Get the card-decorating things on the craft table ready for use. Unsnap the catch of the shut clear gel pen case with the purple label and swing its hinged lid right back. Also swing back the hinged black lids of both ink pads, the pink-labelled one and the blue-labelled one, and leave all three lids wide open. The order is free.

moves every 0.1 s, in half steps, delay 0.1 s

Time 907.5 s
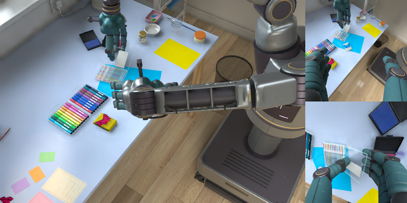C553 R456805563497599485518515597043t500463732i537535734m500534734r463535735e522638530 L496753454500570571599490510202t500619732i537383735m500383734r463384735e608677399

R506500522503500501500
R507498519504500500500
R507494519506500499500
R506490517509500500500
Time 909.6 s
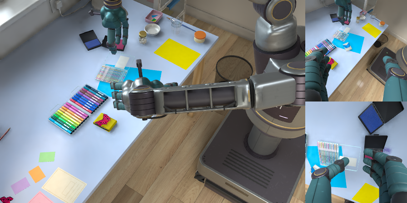C553 R458797570498600491518509598058t500456732i537542734m500542734r463542735e524634529 L496753454500570571599490510202t500619732i537383735m500383734r463384735e608677399

R548390485507500497500t500481500i500518500m500518500r500518500
R559400480506500495500t500481500i500518500m500518500r500518500
R564418480506500495500t500480500i500519500m500518500r500518500
R562434481506500495500t500480500i500518500m500518500r500518500
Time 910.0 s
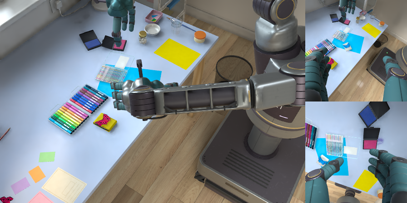C553 R468776567497600497518504598101t500435732i537564734m500564735r463564735e538616525 L496753454500570571599490510202t500619732i537383735m500383734r463384735e607677399

R552452484t500480500i500518500m500518500r500518500
R539466488502500495500t500481500i500518500m500518500r500518500e519482484
R528480493t500481500i500518500m500518500r500518500
R518488496502500495500t500482500i500518500m500518500r500518500
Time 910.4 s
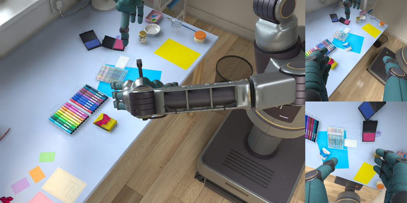C553 R477768564497600499518501598141t500414732i537584735m500584735r463584735e550605523 L496753454500570571599490510202t500619732i537383735m500383734r463384735e607677399

R511492499t500482500i500516500m500516500r500517500
Rt500482499i500512500m500513500r500518499
Rt500485500i500511500m500511500r500510500
R502496499t500492501i500509500m500510500r500510499
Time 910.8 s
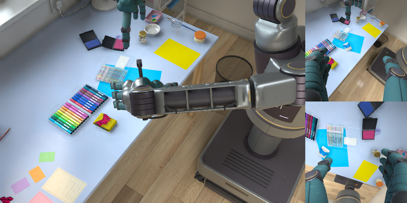C553 R479767564500600500518500598189t500390732i537606735m500607735r463610735e551604522 L496753454500570571599490510202t500619732i537383735m500383734r463384735e607677399

Ri500509500m500508500r500505500
Rt500496500
Rt500496499
hold
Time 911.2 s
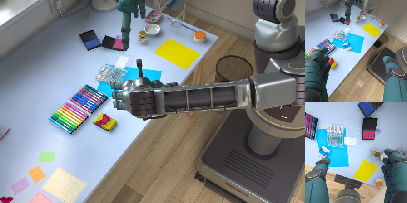C553 R479767564500600500518500598202t500383733i537617735m500617735r463617734e551604522 L496753454500570571599490510202t500619732i537383735m500383734r463384735e608677399

hold
hold
hold
hold
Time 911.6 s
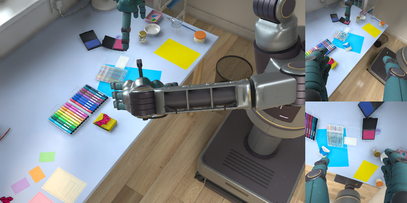C553 R479767564500600500518500598202t500381732i537617735m500617735r463617735e551604522 L496753454500570571599490510202t500619732i537383735m500383734r463384735e608677399

hold
hold
hold
hold
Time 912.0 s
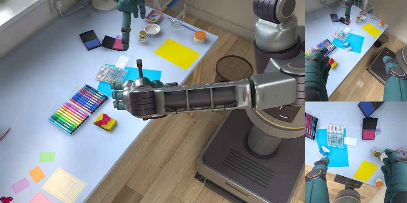C553 R479767564500600500518500598202t500381732i537617735m500617735r463617735e551604522 L496753454500570571599490510202t500619732i537383735m500383734r463384735e608677399

done
